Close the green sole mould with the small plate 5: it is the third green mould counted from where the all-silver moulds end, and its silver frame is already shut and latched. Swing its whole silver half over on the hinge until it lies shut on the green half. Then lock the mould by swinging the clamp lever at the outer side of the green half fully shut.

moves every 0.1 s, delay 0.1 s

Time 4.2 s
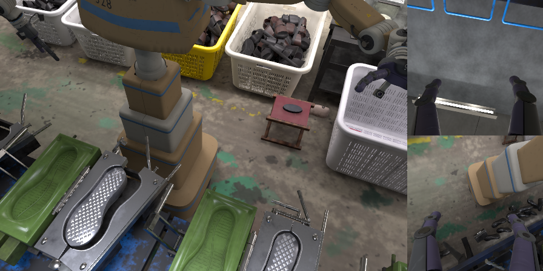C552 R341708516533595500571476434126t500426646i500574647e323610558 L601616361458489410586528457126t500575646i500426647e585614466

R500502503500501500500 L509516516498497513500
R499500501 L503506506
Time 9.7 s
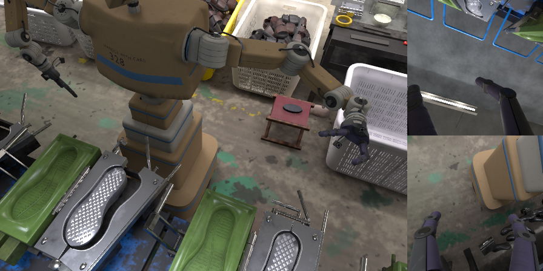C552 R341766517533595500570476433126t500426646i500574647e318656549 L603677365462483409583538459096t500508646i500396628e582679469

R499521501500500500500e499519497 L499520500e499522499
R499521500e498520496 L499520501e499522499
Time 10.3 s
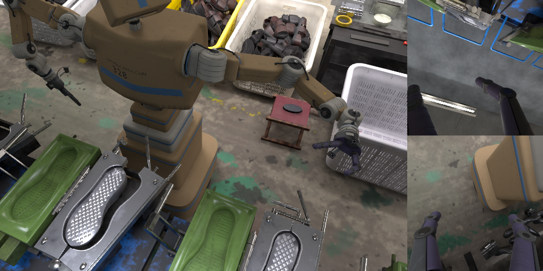C552 R341779517533595500570476433126t500426646i500574647e318667546 L603690365462483409583538459096t500508646i500396628e581692468

R500523501e498520495 L500522501e498523498
R500520501e499518496 L500519500e498522499
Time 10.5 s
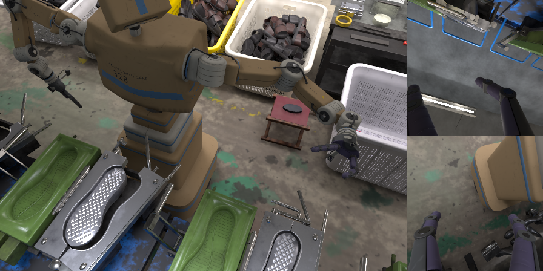C552 R341784517533595500570476433126t500426646i500574647e317671545 L603695365462483409583538459096t500508646i500396628e580697468

R500518501e499516496 L500518500e498520499
R500516500e499515496 L499516501e499518499
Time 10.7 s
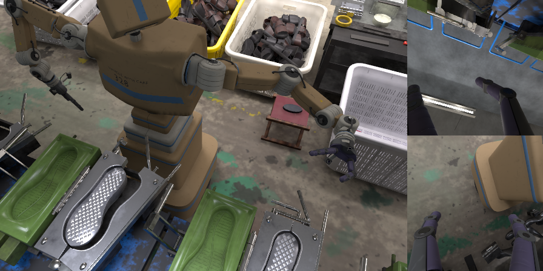C552 R341788517533595500570476433126t500426646i500574647e317675544 L603699365462483409583538459096t500508646i500396628e580702468

R500519500e498517495 L499518501e498520499
R500518500e499516496 L500517501e498519499
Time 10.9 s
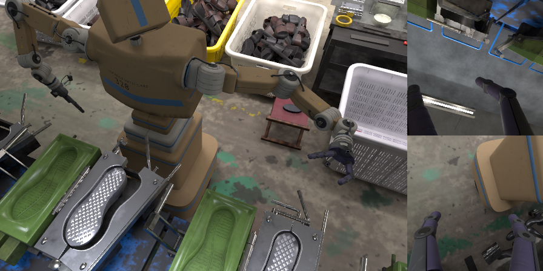C552 R341792517533595500570476433126t500426646i500574647e317678543 L603703365462483409583538459096t500508646i500396628e579706468

R499517501e499515496 L500516501e499518498
R499518501e498516495 L500518501e498520498
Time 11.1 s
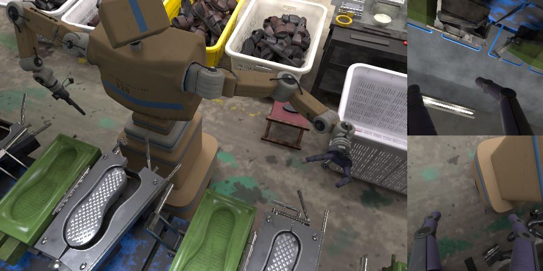C552 R341796517533595500570476433126t500426646i500574647e316681543 L603707365462483409583538459096t500508646i500396628e579709467

R500517501e498515494 L500517501e498519499
R500517500e498515494 L500516501e498518499
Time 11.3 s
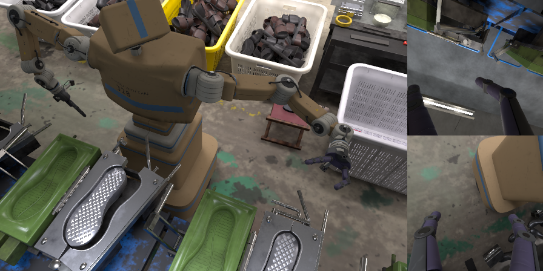C552 R341800517533594500570476433126t500426646i500574647e316685541 L603711365462483409583538459096t500508646i500396628e579714467

R500516500e499513494 L500515501e499517499
R500515500e500513495 L500513501e498519499
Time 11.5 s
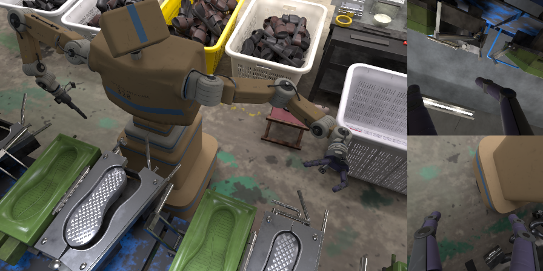C552 R341804517533595500570476433126t500426646i500574647e316688540 L603715365462483409583538459096t500508646i500396628e578717467

R500513501e500511495 L500511501e498518499
R500509500e500507496 L500508502499500500500e499513499
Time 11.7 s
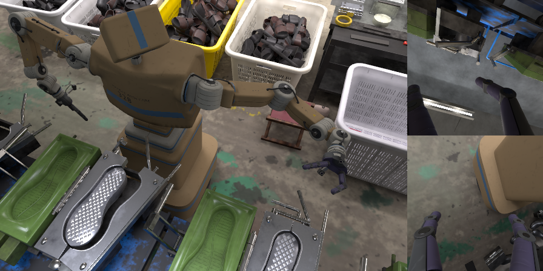C552 R341807517533595500570476433126t500426646i500574647e316690539 L603718365462483409583538459096t500508646i500396628e578721466

R500506500e499504495 L500505502e498508500
Re498501496
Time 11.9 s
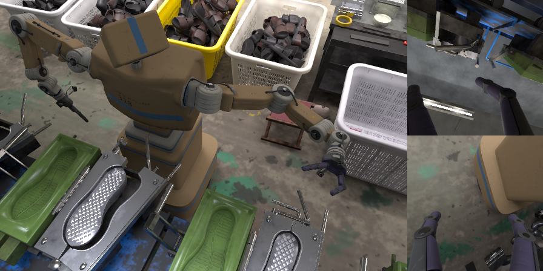C552 R341809517533595500570476433126t500426646i500574647e316691538 L603720365462483409583538459096t500508646i500396628e578723466

hold
hold
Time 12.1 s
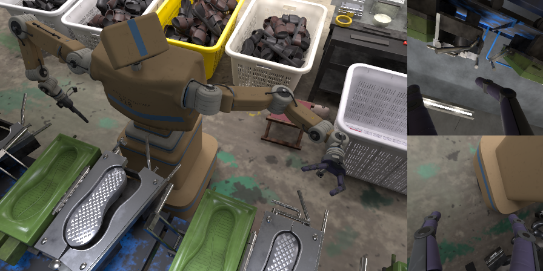C552 R341809517533595500570476433126t500426646i500574647e315691538 L603720365463483409583537459096t500508646i500396628e578723466

hold
hold
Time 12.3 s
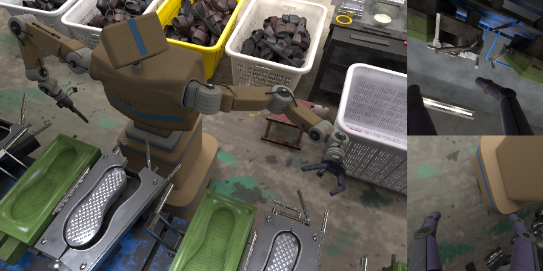C552 R341809517533595500570476433126t500426646i500574647e315691538 L603720365462483409583538459096t500508646i500396628e578723466

R500501501 L500500501
R500506501e498504494 L500506500e499507499
R501514501e496510489 L499514500e498516499
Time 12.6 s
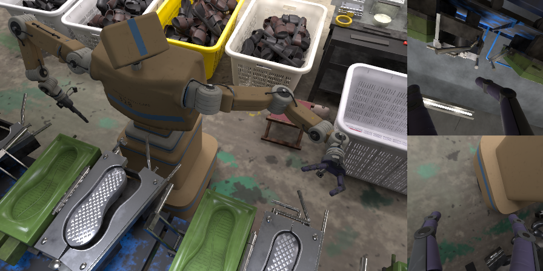C552 R341810517533595500570476433126t500426646i500574647e315692537 L603721365462483409583537459096t500508646i500396628e578724466

R501521501e495516486 L499521500501500500500e497522498
R500526501e494522486 L500526501e497526497
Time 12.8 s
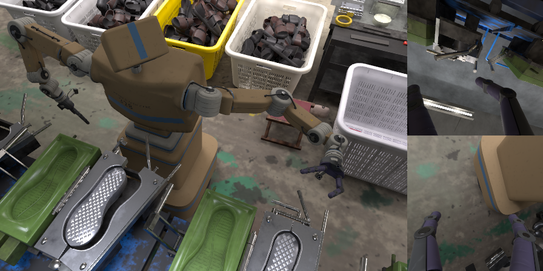C552 R341815517533594500570476433126t500426646i500574647e314695534 L603726365462483409583538459096t500508646i500396628e577729466

R500526501500500500500e494524487 L500526501e497526496
R500522501e496520490 L500521501e497522497
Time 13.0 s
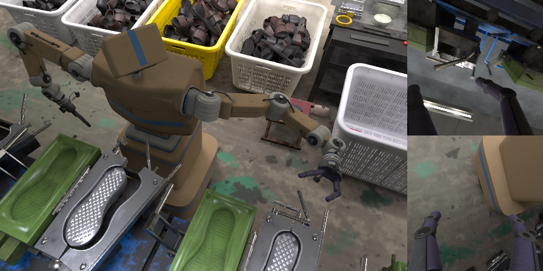C552 R341820517533594501570476433126t500426646i500574647e312700531 L603732365462483409583538459096t500508646i500396628e576735465

R500521501e496519490 L500520501e498521497
R500519500e497518490 L500518501e498520497
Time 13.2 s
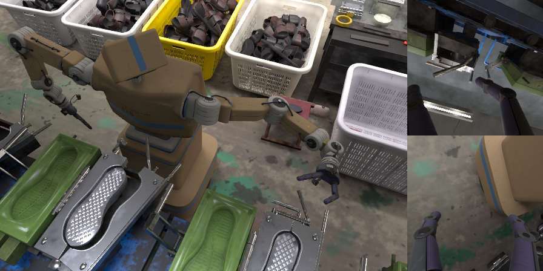C552 R341825517533594501570476433126t500426646i500574647e312704529 L603736365462484409583538459096t500508646i500396628e576739465

R500519500e497518490 L500518501e498522497
R500518500e497516489 L500517501e497522497
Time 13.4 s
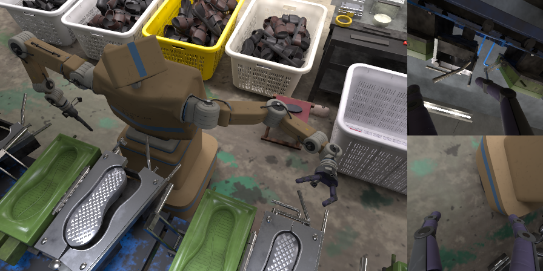C552 R341829517533594501570476433126t500426646i500574647e311708527 L603741365462484409583538459096t500508646i500396628e575744464

R499512500e498511488 L500511502499500500500e498519498
R499505499499500501500e499504492
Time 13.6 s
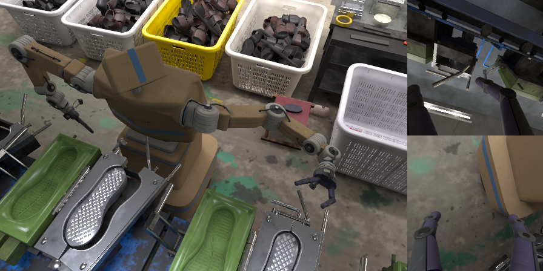C552 R341832517533594501570476433126t500426646i500574647e310711524 L603744365463483409583538459096t500508646i500396628e575748464

L500499501499500500500
hold
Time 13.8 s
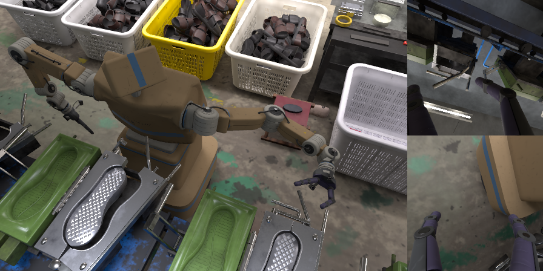C552 R341832517532595500571476433126t500426646i500574647e311711523 L603743365463483409583538459096t500508646i500396628e575749464

hold
hold
R500500501 L497499490
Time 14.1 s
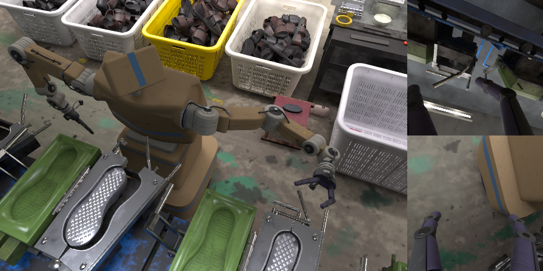C552 R341833517532595500571476433126t500426646i500574647e310711524 L603743365463482409583537459096t500508646i500396628e575749464

L493498477
L488497465
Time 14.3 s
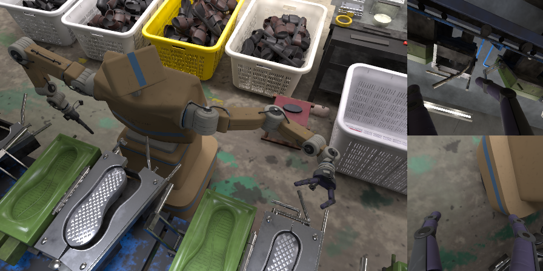C552 R341833517532595500571476433126t500426646i500574647e310711524 L602743362462482409583537459096t500508646i500396628e575749461

L485496459
L482495456
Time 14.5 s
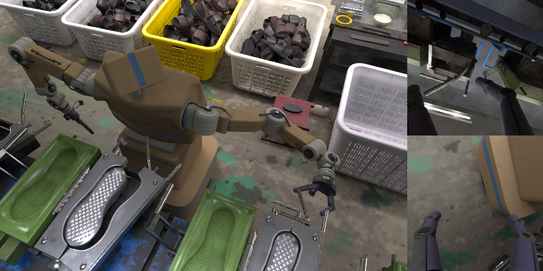C552 R341833517532595500571476433126t500426646i500574647e310711524 L600743354462482409583537458096t500508646i500396628e576749456

L481495457
L478493460
